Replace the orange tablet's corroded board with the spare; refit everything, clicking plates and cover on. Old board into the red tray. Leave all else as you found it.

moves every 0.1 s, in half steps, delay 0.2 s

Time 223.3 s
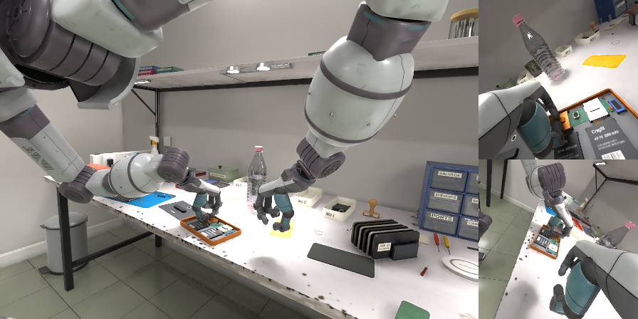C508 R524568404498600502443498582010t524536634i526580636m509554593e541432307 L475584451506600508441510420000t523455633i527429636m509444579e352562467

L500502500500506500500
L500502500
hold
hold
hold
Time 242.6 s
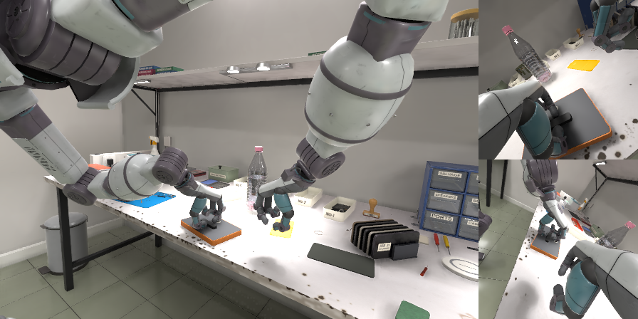C508 R524568404498600502443498582010t524536634i526580636m509554593e541432307 L477583437506600505435507424013t524466633i526419636m509446587e358563464

L500476500t500510500i499491500
L500468500t500502500i499494500m500500501
L494456503t500497499e514488511
L486444508e510484518
L458444525e479482527
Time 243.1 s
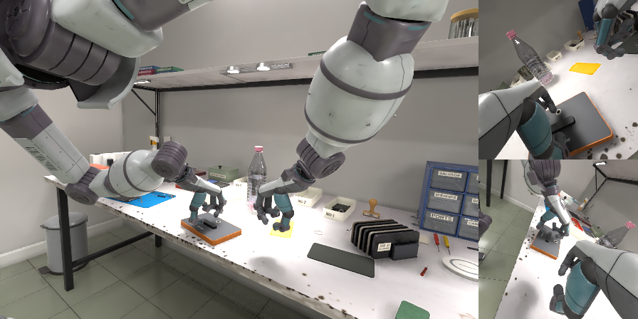C508 R524568404498600502443498582010t524536634i526580636m509554593e541432307 L477578436506600505435507424029t524477634i525409635m509446592e359562464

L428452538e443484534
L411456549e419482538
L408460549e414480535
L417466547e418478531
L429472540e428478524
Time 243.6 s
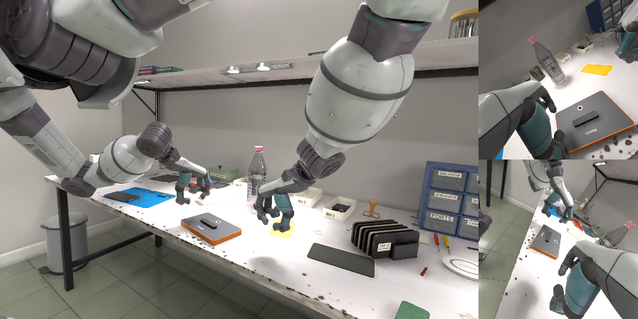C508 R524568404498600502443497582010t524536634i526580636m509554593e541433307 L461564445506600505435508424027t524475633i525409635m509446592e350558472

L449480528e449482517
L469488517e469488511
L486496508
L496498504
hold
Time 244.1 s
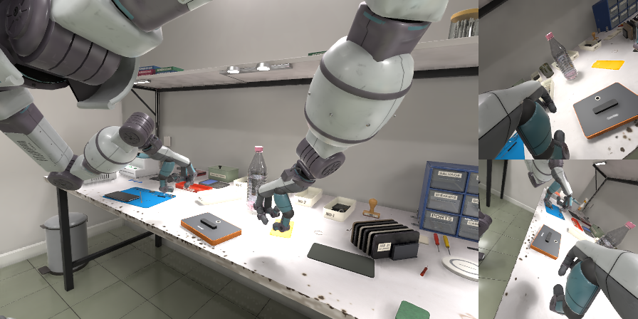C508 R524568404498600502443497582010t524536634i526580636m509554593e541433307 L447559452506600505435507424027t524475633i525409635m509446592e334554477

hold
hold
hold
hold
hold
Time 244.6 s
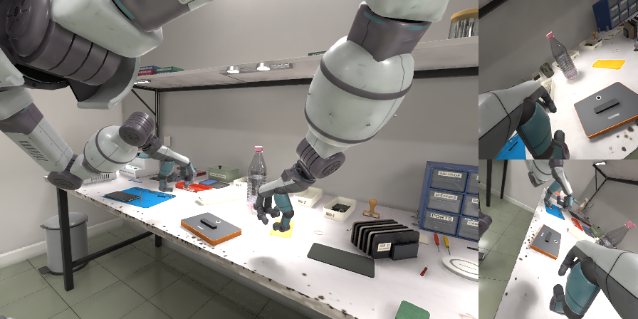C508 R524568404498600502443498582010t524536634i526580636m509554593e541432307 L447558452506600505435507424027t524475633i525409635m509446592e333553477

hold
hold
hold
hold
hold
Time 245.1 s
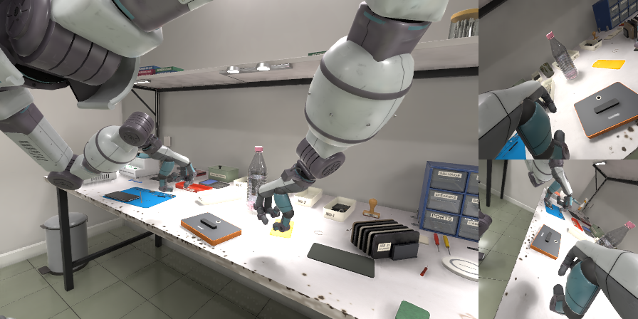C508 R524568404498600502443498582010t524536634i526580636m509554593e541432307 L447558452506600505435507424027t524475633i525409635m509446592e333553477

done
